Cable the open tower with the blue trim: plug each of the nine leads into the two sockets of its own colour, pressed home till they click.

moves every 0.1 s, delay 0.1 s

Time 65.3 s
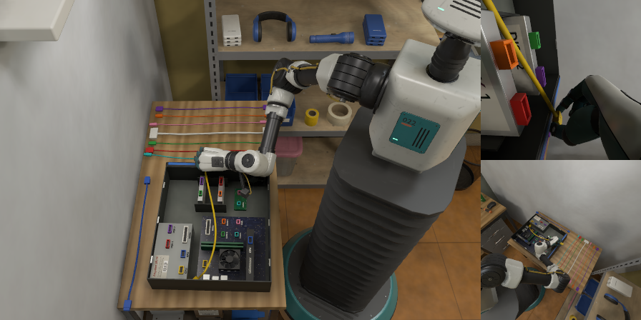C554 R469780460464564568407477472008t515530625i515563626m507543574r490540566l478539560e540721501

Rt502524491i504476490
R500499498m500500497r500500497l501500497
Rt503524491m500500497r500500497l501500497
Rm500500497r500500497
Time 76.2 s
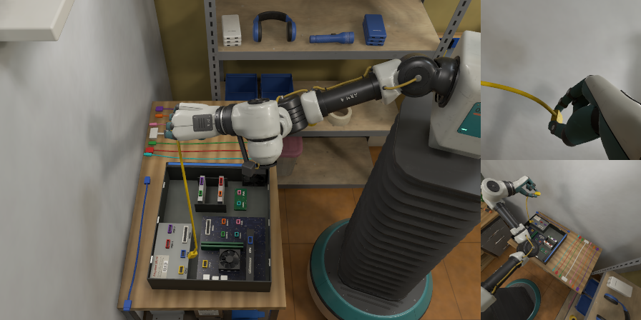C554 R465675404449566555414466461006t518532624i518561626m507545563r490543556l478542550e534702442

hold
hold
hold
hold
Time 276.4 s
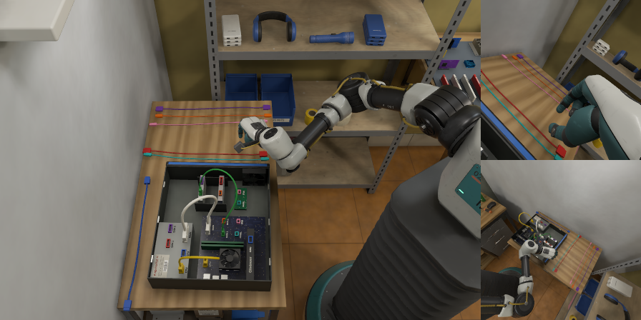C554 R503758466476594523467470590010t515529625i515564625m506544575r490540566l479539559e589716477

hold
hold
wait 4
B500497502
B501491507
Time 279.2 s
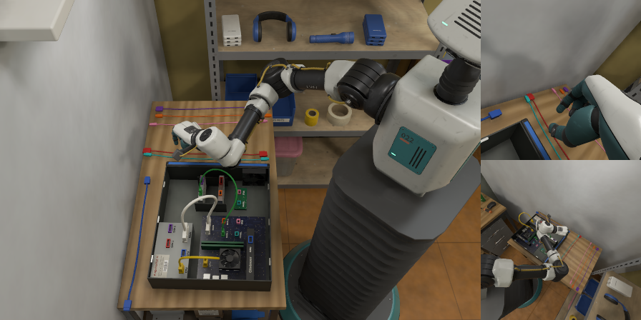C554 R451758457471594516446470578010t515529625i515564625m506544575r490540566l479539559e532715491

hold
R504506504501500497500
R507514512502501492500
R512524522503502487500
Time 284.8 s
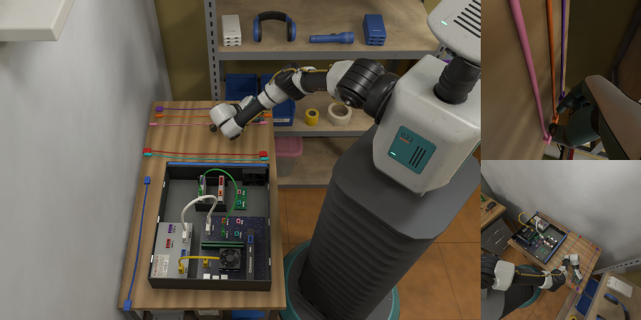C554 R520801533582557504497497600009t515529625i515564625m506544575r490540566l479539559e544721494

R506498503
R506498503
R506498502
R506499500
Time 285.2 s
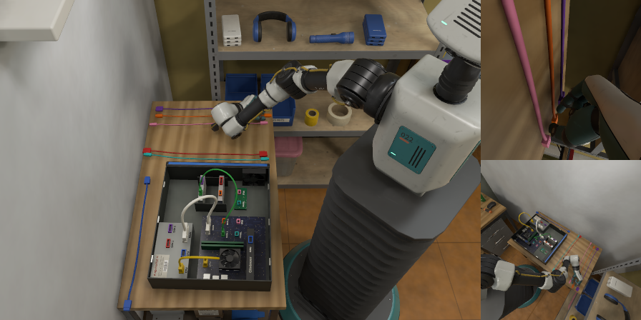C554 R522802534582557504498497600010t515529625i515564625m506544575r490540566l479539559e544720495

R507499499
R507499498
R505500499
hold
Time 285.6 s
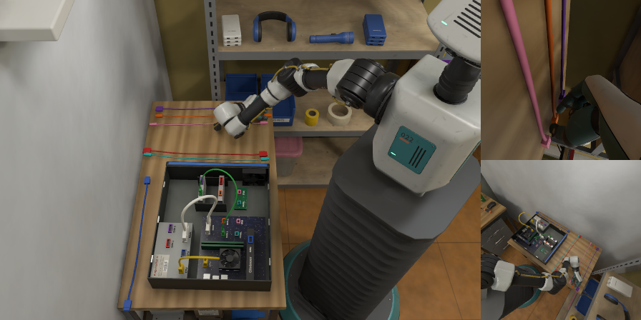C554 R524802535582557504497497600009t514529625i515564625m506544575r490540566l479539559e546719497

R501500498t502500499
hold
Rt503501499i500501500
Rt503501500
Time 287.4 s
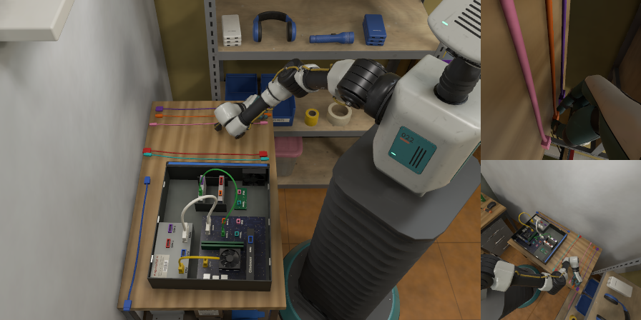C554 R524802535582557504497496600003t514534623i516560625m506544564r490541557l478541552e546720496

R501493497t501504499i501494498m500501499r499501499
R501488498t501501500i501497499m500500501r499501500l500500501
R501484499t500501500i500498500m500500502r500500502l500500502
R500483499m500499503
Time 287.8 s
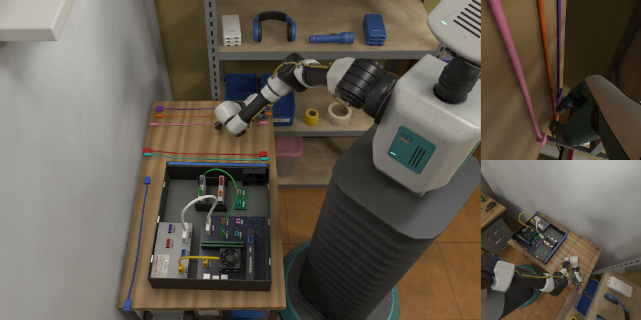C554 R525800535582557504497497600004t515533624i516560625m507544564r490542557l478541552e546716499

R500488499m500500503r500500502l501499502
Rt500503499i501497499r500500502
R501497498
Rm500500501l500500501
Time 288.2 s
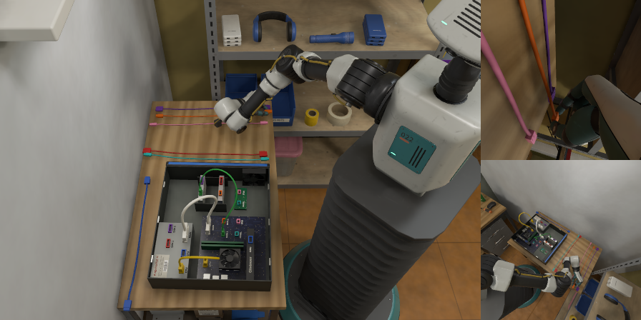C554 R524797535582557504497497600004t515533624i516560625m507544567r490542560l479540554e544710502

hold
R500496499
R497490499t500504499i500496499
R494483500
R490473501500500501500
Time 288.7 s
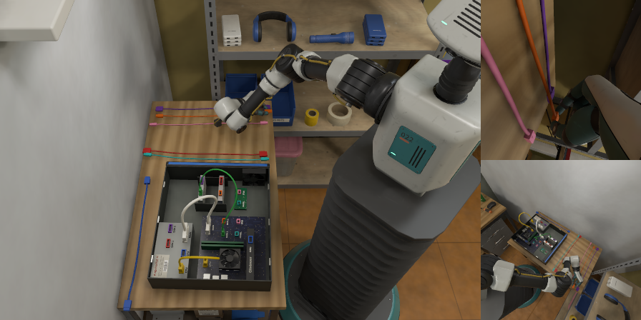C554 R524796535582557504497497600004t515533623i516560625m507544568r490542560l478540555e543709503

R488469499500499501500
R485478488502494504500
R483493475503488507500t501505499i501495499m500500499r500500499l501500499
R480504465503485512500t500503499i500496499
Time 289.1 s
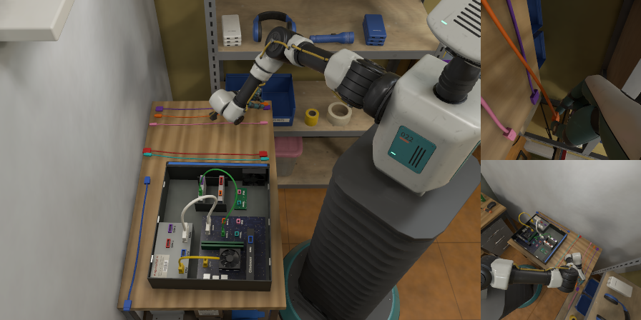C554 R519787534580559507494496600004t514533623i516560625m507544568r490542560l478540555e534693504

R476510460502484515500
R474510458501485518500
R474507457500487519500t501504499
R474501457499488520500t501506499i501495499
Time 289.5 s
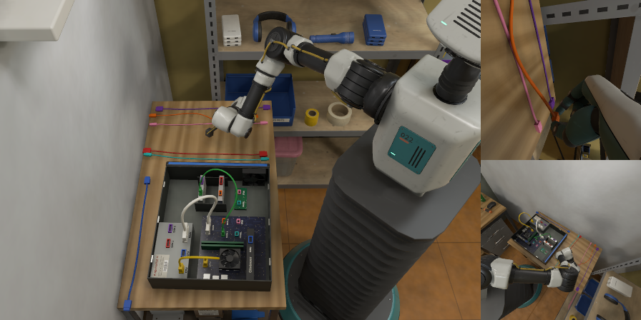C554 R509791520564573525474490596004t514533623i516560625m507544567r490541560l479540554e535696504

R475498457499490520500t501504499i501496499
R475494457498492520500
R476491458497493521500t501504499i501495498
R476486458496494521500t500503500i500496499
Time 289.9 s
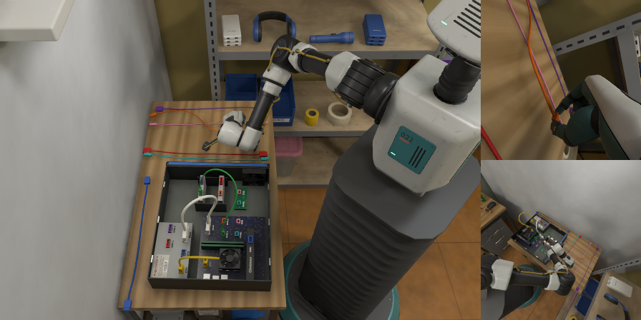C554 R498792503537588531464483592003t514533623i516560625m507544567r490541560l479540554e540703504

R478483458496495521500t500505499i500496499
R479480459496496521500t500504499i500497499
R481478460495497522500t501505499i501495499
R482474461494498522500t501506498i501494498m500500499r500500499
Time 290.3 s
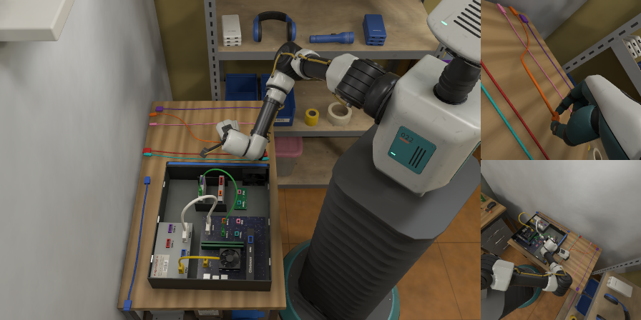C554 R487786486507596528463477590003t514533624i516560625m507544567r490541560l479540554e543709502

R484472463494499522500t501507498i501493498m500500498r500501498l500501499
R486471466494499521500t501505498i501494498m500501498
R489473471494500518500t500504499i500495499
R492477478495500514500t500503499i500497499m500500501
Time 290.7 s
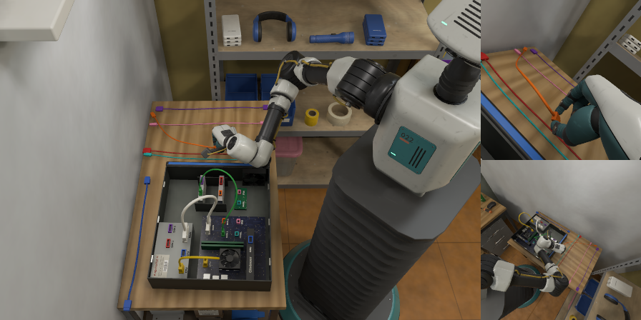C554 R479775470477595519469474591003t514534624i516560625m507544565r490542558l479541553e546715500

R495483484496500511500r500499501
R497490491m500499502l500499501
R499496496i501496499
hold
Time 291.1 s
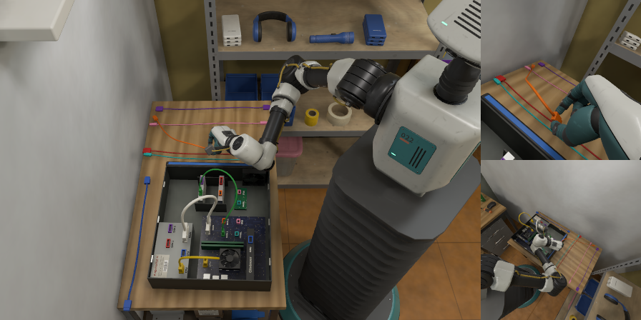C554 R476768464462591513473475593004t514533623i516560625m507544566r490542559l479541553e546718498

hold
hold
hold
R500501498
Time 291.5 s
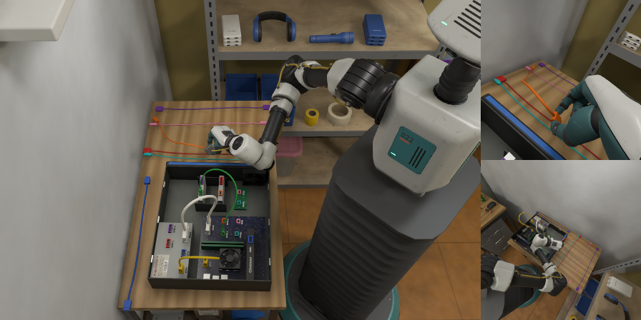C554 R476768464462591513473475593003t514533623i516560625m507544567r490541559l478540554e546717498

hold
hold
R500499498
hold
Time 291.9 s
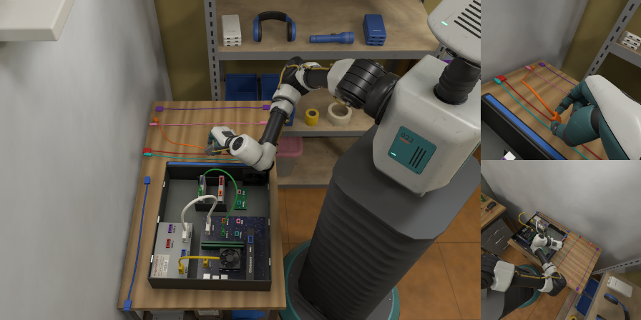C554 R476768464462592513473475593003t514533623i516560625m507544567r490541559l478540554e547719498

hold
R500499498 B501504495
B504513484
B508525468
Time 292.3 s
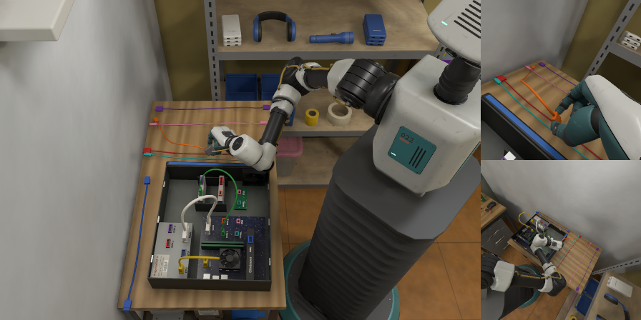C554 R476769464462592513473475593003t514533623i516560625m507544567r490541559l478540554e548719498

B512537454
R503497494501500501500 B516547442
R501498495 B519554433
B521558426
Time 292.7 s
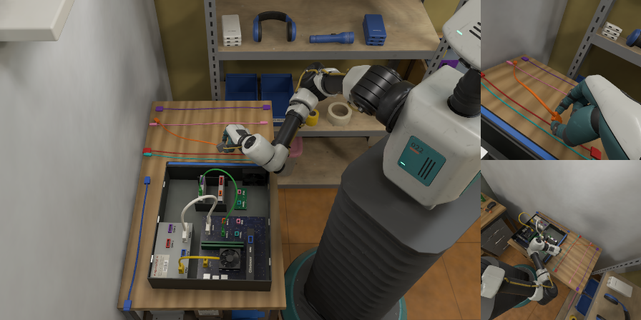C554 R491768467464591518484475596003t514533623i516560625m507544567r490541559l478540554e566720491

B522560424
B522558426
B520555430
B518549436
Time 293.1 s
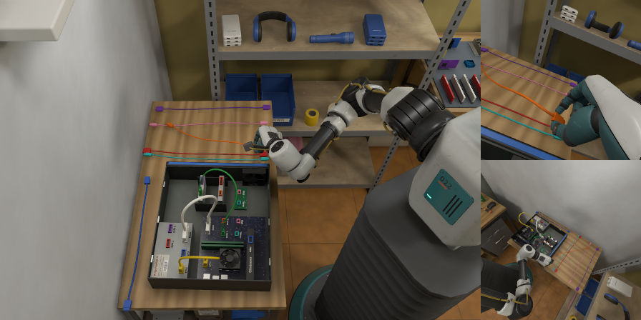C554 R517768467468591526505475597003t514533623i516560625m507544567r490541559l478540554e595720475

B514542447
B511531460
B506519475
B503508489
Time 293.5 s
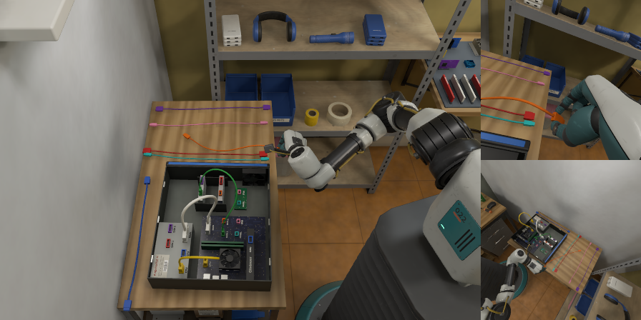C554 R535768463472591530520474595003t514533623i516560625m507544567r490541559l478540554e614719460

R499500502
hold
hold
hold
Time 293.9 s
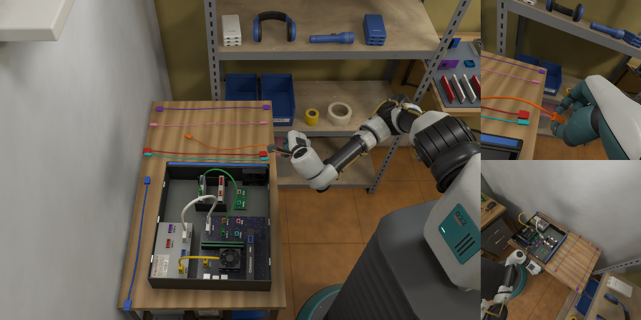C554 R537769464473591531522475594003t514533623i516560625m507544567r490541559l478540554e616719458

hold
hold
hold
hold
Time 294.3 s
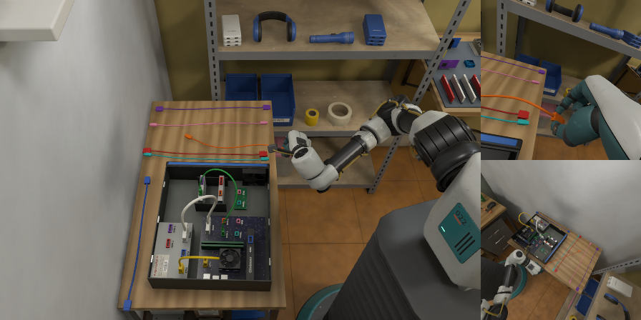C554 R538768463473591531522475594003t514533623i516560625m507544567r490541559l478540554e617720458

hold
hold
R496500491498499501500
R492502483495498502500
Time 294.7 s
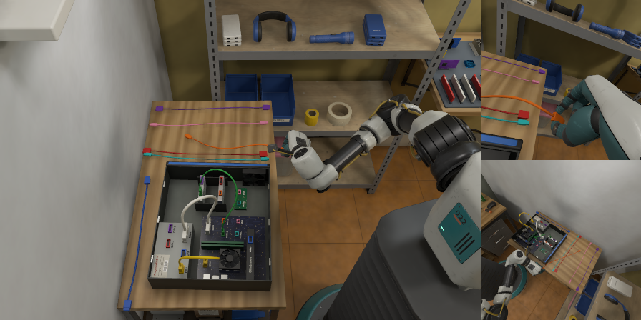C554 R537769464473591531522475594003t514533623i516560625m507544567r490541559l478540554e616720458

R487504474493498503500
R482504467491497503500
R479503461490495504500
R476501458490494505500t501503500r500500501
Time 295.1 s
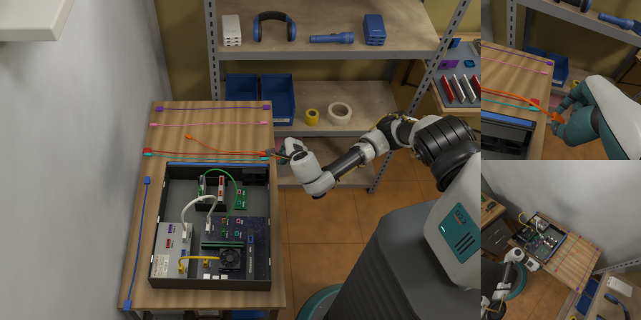C554 R533770454469593521520484597003t514533623i516560625m507544567r490541559l478540554e617730449

R474501456491494506500
R473501457492495506500
R472506458495495504500
R471510459498495503500t501505499i500495499
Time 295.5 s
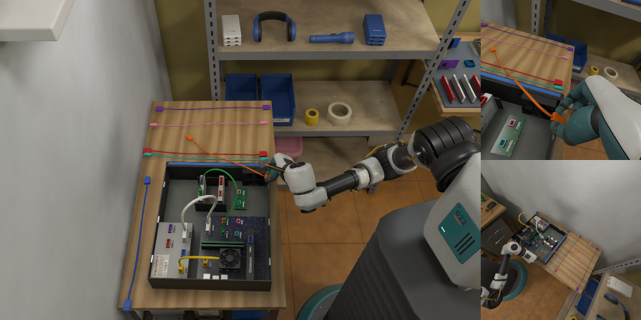C554 R522771437461592506513499599004t515533624i516560625m507544567r490541560l478540554e613744429

R471511458500494502500
R471509460501494502500
R469511467501495502500t500504499
R469514478500497502500
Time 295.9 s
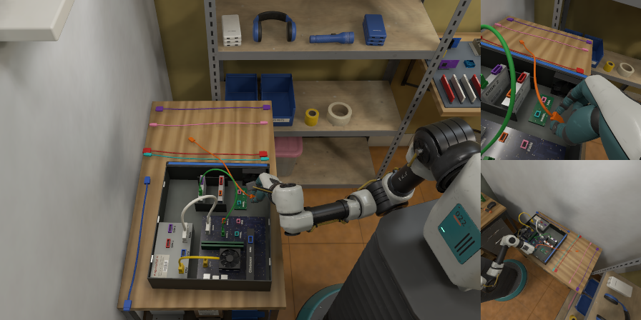C554 R511776420459591502505500600003t515534624i515560626m507544567r490541560l478540554e606752405

R474513487500498502500
R481510492t500505498i501494498
R490504496t499506498i501492498m500500499r499501499
Rt499504499i501495499
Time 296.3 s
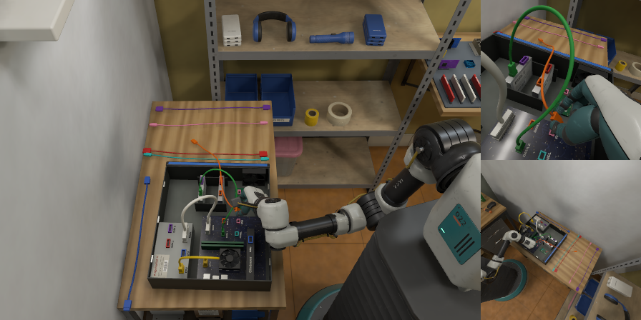C554 R500781413457590501502500600003t515534624i516560626m507544567r490541560l478540554e599752396

Rm499500500
Ri501495498
Rm500500501r500499501
hold
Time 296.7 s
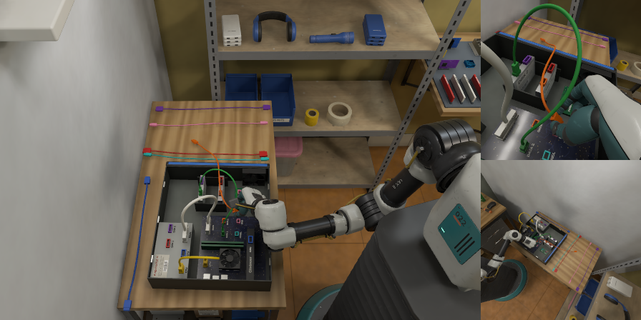C554 R499782413456590501502500600003t514533624i516559626m506544566r490542559l478540554e598752396

R501499500
R501498500
R501498500
hold
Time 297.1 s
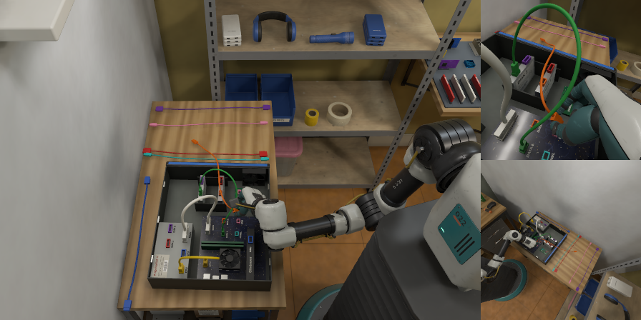C554 R499782413456590501502500600003t514533624i516559625m507544567r490541560l478540554e598752396

hold
R492504499500499501500
R483510499500499502500
R477513499500499503500
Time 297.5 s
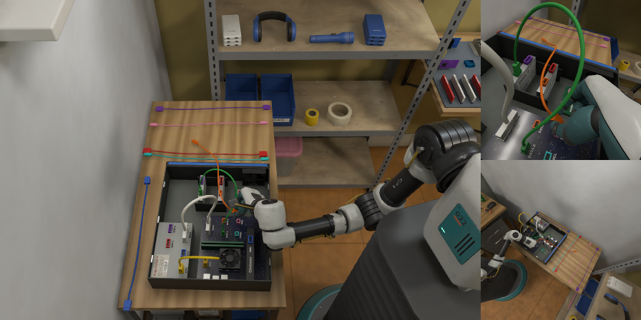C554 R497783413456590500501500600003t514533624i516559625m507544567r490541560l478540554e598752397

R477513499499499503500t500506499
R478513499499499503500t501506498i501494498r500501499
R480512499499499502500t501507498i501492498m500501499l501501499
R487507499t501508498i501491498m500501498r500501498
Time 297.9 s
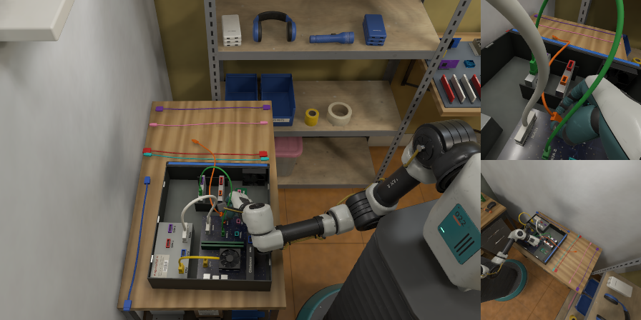C554 R487789413452588499500501600003t514533624i516559625m507544567r490542559l478540554e591751396

R495501499500499501500t501507498i501492498m500501497r500501498l500501498
Rt501505499i501495499m500500499r500500499l500500499
Rm500499501r500499500l500500501
Rm500499502r500499501l501499502
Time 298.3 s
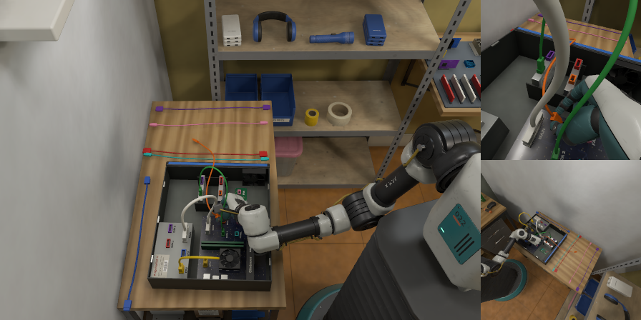C554 R485790413452587498499501600004t515533624i516559626m507545565r490542558l478541552e588750395

Rr500500501
hold
hold
hold
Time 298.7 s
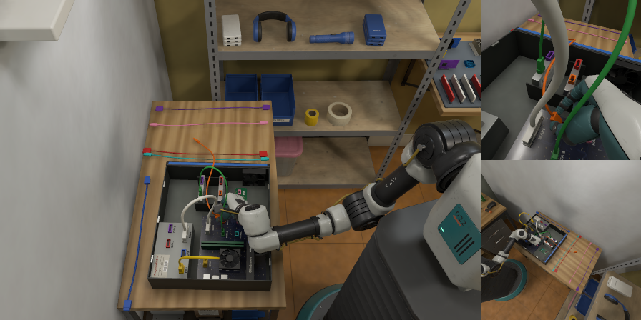C554 R485790413451587498499501600003t515533624i516559626m507544566r490542559l479540554e588750395

hold
hold
hold
hold
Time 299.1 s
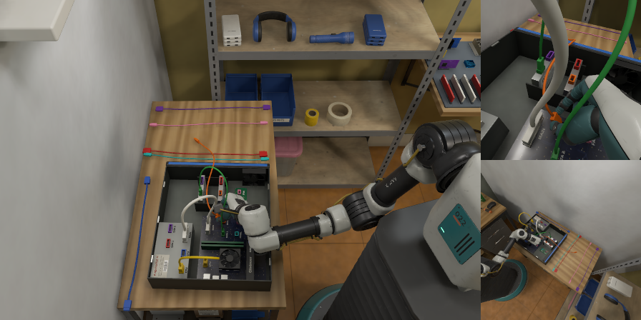C554 R485790413451587498499501600003t515533624i516559626m507544566r490542559l479540554e588750395

hold
hold
hold
hold
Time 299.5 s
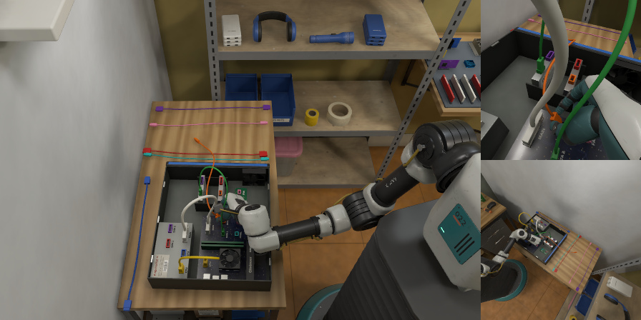C554 R485790413451587498499501600003t515533624i516559626m507544566r490542559l479540554e588750395

hold
R499497500502501500500
R497498500503501500500
R498503499503501500500
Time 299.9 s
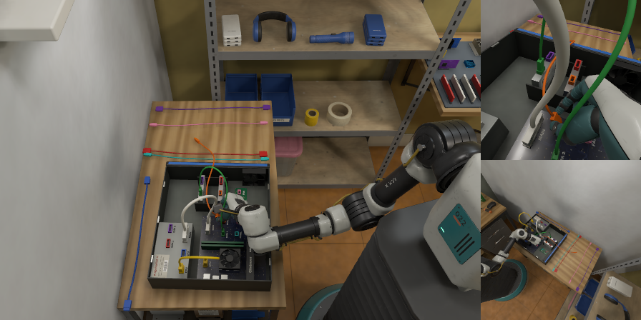C554 R484790413451587500500500600003t515533624i516559626m507544566r490542559l479540554e588750395

R500508499
R501509499
R502506499
R504502499
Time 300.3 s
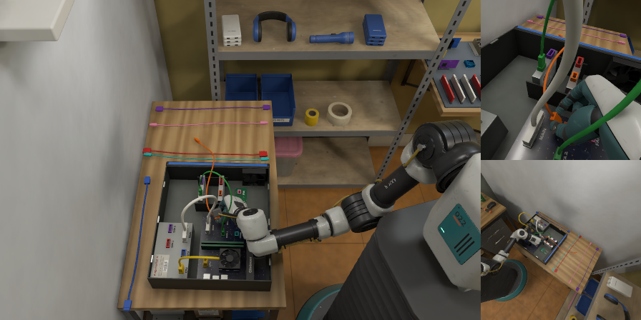C554 R484794413452587502500498600003t515533624i516559626m507544566r490542559l479540554e587750394

R505499499
R505497500
R505497500
R505498500
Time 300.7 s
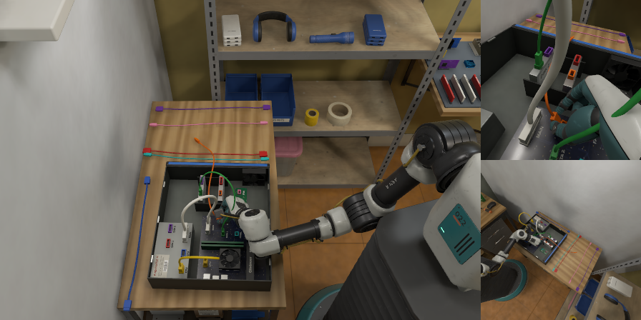C554 R486794413451587502500498600003t515533624i516559626m507544566r490542559l479540554e589750394

R505498499
R504498499
R504498499
R504499499
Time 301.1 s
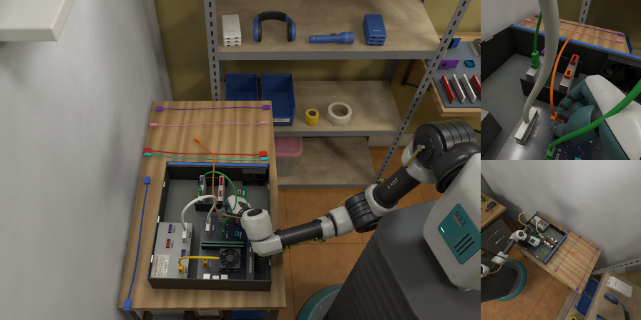C554 R487794413451587502500498600003t515533624i516559626m507544566r490542559l479540554e590751394

hold
hold
hold
hold
Rt500507498i500492497m500500501r500500501
